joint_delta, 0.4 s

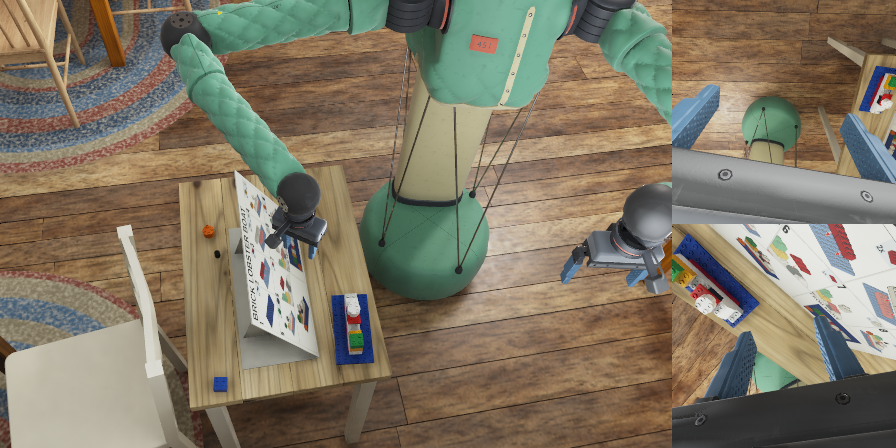R joints 82 77 -87 116 -94 86 63, 653 -476 271, 0 0 -100, -40 -92 0, 53. L joints 87 26 -63 89 86 -116 60, 836 76 524, 0 0 -100, 0 -100 0, 110. Torso joints 746. Base. Camera 1368 -428 1467, -55 2 -84, -3 100 5

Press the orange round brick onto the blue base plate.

R503598534481527528380500 L500500500499500500499500 B500500500
